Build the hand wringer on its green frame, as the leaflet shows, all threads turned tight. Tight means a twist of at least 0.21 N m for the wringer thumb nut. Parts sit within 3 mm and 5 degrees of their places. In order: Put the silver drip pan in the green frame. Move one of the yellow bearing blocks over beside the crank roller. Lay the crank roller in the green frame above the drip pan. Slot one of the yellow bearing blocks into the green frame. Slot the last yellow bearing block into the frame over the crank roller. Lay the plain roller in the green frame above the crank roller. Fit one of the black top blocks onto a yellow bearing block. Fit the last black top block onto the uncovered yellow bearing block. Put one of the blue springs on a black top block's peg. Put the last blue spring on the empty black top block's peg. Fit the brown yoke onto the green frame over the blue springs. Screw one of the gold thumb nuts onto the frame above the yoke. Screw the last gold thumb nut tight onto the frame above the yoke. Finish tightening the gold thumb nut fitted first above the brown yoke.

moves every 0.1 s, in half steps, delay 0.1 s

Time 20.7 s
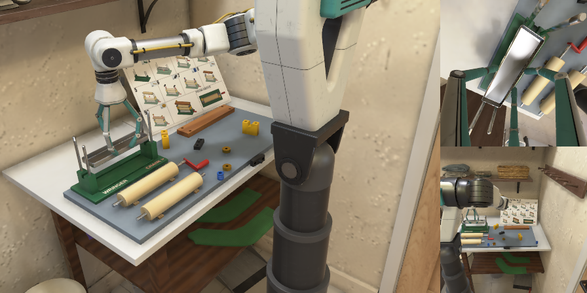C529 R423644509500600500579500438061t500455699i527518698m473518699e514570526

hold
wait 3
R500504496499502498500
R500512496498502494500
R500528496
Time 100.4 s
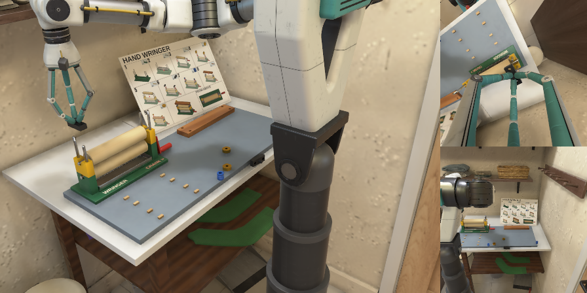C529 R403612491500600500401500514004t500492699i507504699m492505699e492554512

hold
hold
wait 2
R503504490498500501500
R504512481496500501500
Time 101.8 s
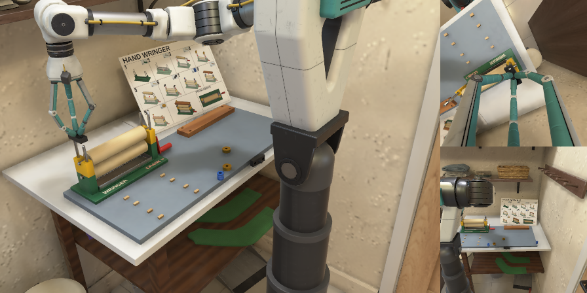C529 R403620488498600498401499515004t500492699i507504699m492505699e493558512

hold
hold
hold
R500508496
R500518496
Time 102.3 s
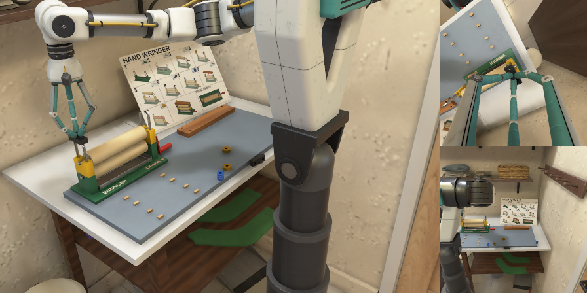C529 R403621488498600498401499515004t500492699i507504699m492505699e493558512

R500534496
R499542498
R501552497
R501554497
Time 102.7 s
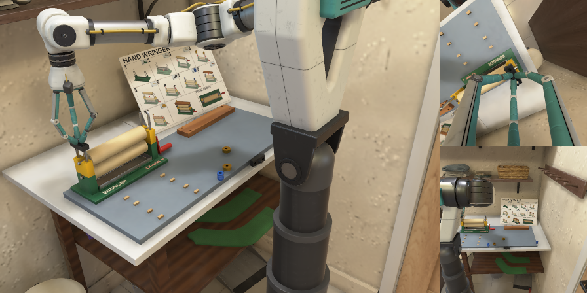C529 R403627488498600498401499515004t500492699i507504699m492505699e494560511

R501546497
R500532496
R500518496
hold
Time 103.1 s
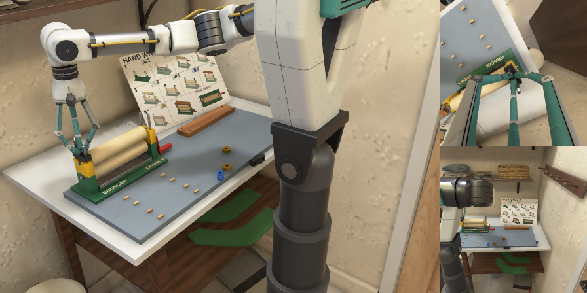C529 R403634488498600498401499515004t500492699i507504699m492505699e494564510

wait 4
Rt500506498i491495496m509496496
Rt500499500i500500501m500500501
Ri501500500m499500500
Rt500498500i501501500m499501500
Rt500498500i501501500m498501500
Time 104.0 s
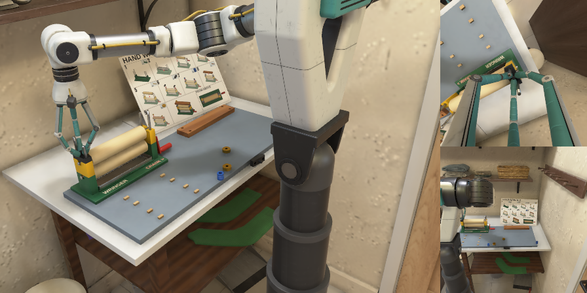C529 R403635488498600498401498515008t500490699i509505700m491505699e494564509

Rt500497500i502501500m498502500
Rt500496500i503502499m496502500
Rt500496500i504502499m496503500
Ri502501500
Rt500498500m497502500
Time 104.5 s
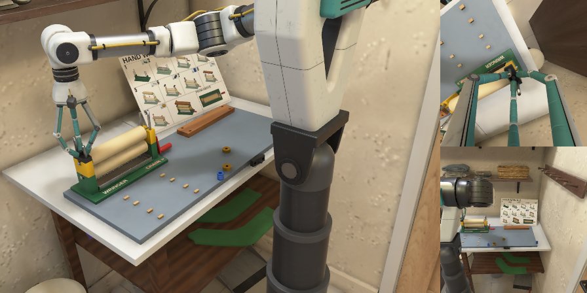C529 R403635488498600498401499515015t500486699i512507699m488507699e494565509

Ri499500500
Rm499501501
Ri498499499m501500500
Rt500504499i493496497m507496498
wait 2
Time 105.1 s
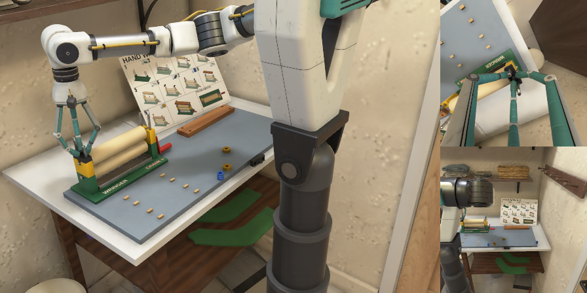C529 R403635488498600498401499515010t500487698i508505697m490506698e494565509

R501480497t500502500i496498500
R501460497i497498500
R499438498t500500501i498499500m501500500
R501428497t500497501i502501501m498502501
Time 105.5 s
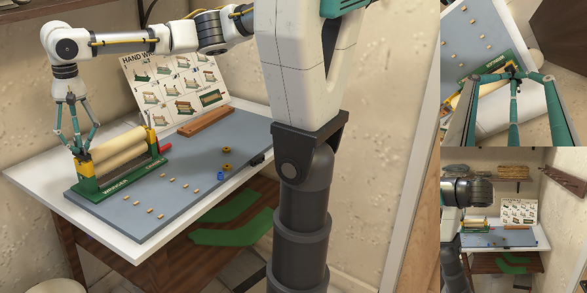C529 R403632488498600498401499515008t500489698i508504698m491505698e494564510

R506430498t500499500i500501500m499500500e496468517
R515440501503502501500t500500499
R530460506505504502500t500498500i504503500m498501500
R549482509507508506500t500490501i511506501m491505501
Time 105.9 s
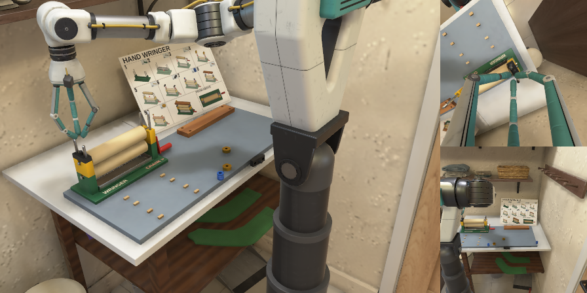C529 R404621488497600498401498515009t500488698i508505698m490505698e494559513

R574504514510510509500t500484501i515508501m486508501
R598522520513514512500t500482501i517509501m484510501
R618534523515516516500t500482500i516509500m484510500
R628540526515518518500t500486500i514508500m487508500
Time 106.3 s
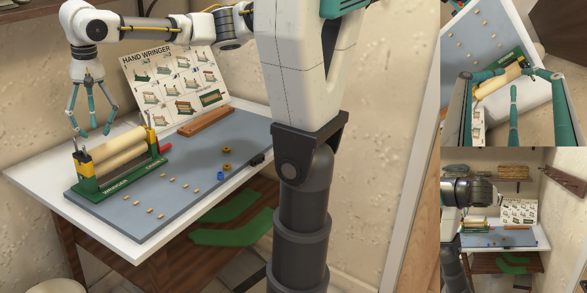C529 R416622492492600505403491521049t500468699i526515700m473515699e504564521

R632544526517520517500
R632546526517520517500
R630548527515518518500t500499500e632540543
R630548527516518520500e639534539
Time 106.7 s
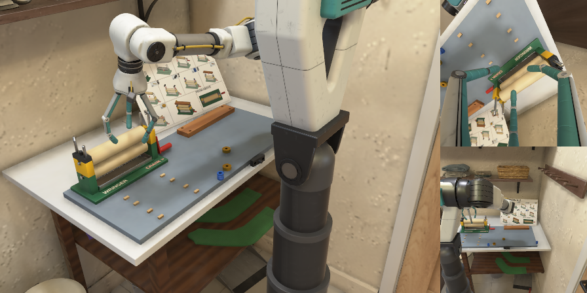C529 R435628497483597515407479529072t500457699i537521699m463521699e525574532

R630546527514518520500
R632546526514518520500
R630546527514518520500
R630548527514518520500
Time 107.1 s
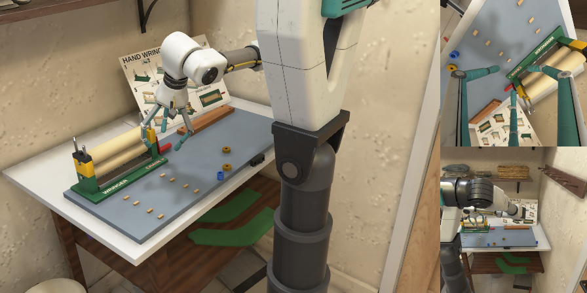C529 R459637504472592526415464537073t500457699i537521699m463521699e549580537

R630548527515518522500e658502504
R630548527513516523500e659488501
R630548527514516525500e659476495
R629548528514516525500e655466490
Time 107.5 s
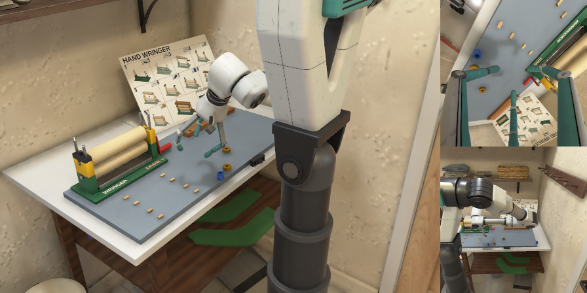C529 R480645510464586536424450542073t500457699i537521699m463521699e575582538

R629548528512516525500e647456486
R629548528512514525500e635446484
R629548528512514525500e621440486
R629548528512514525500e604438486
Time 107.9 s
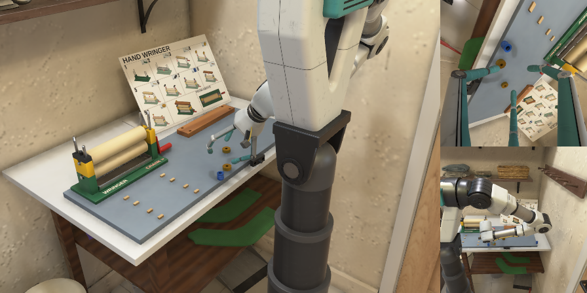C529 R501653516456577546437437545073t500457699i537521699m463521699e599576536

R628548526510512526500
R621546526509510524500
R602540521508508521500
R579532517506506517500
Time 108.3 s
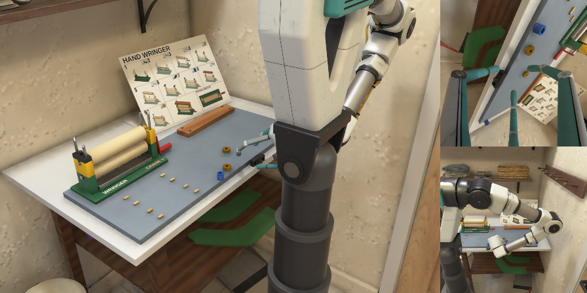C529 R522661522449567554450426545073t500457699i537521699m463521699e615567533

R553524510504506511500
R534522506503504507500
R520526503
R511530502501502502500
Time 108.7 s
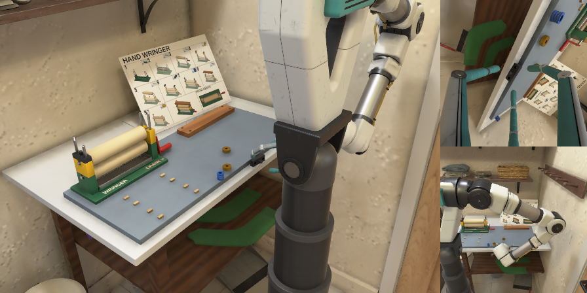C529 R531665524446562557457422545073t500457699i537521699m463521699e619564531

R504524500
hold
R499504498
R499500498
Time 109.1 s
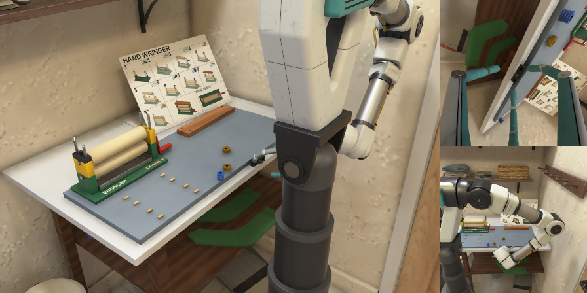C529 R532669524446562557457422545073t500457699i537521699m463521699e619566531

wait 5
R497498499
hold
hold
hold
R493506503501500502500
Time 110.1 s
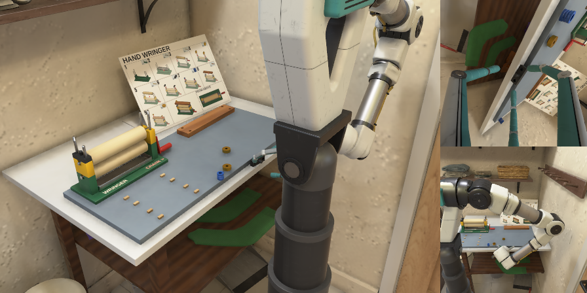C529 R532669524447562557457422545073t500457699i537521699m463521699e618567531

R487514505
R483518511
R482518513
R482518513
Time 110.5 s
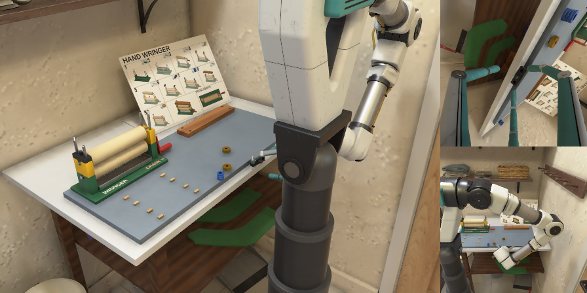C529 R531671525446562557458421545073t500457699i537521699m463521699e617568530

R483516513
R488510509
hold
hold
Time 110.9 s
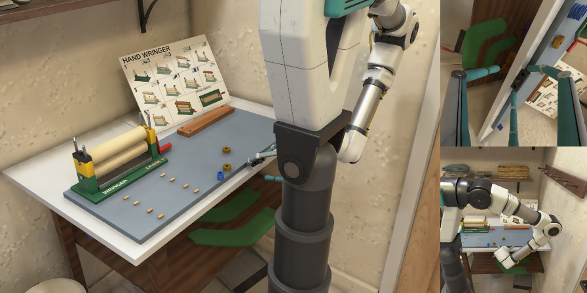C529 R528674528446561558458421545073t500457699i537521699m463521699e616570530

hold
Rt500505500i496498500m504498500
hold
Rt500505500i496498500
Rt500505500i496498500m504498500
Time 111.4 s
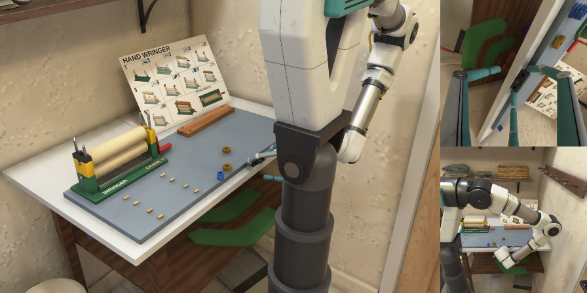C529 R527675528446562557458421545066t500461699i534520699m466520699e616570530

Ri496498500
Rt500501500m503498500
Rt500504499i492495498m508496499
Rt500509498i486492497m514492497
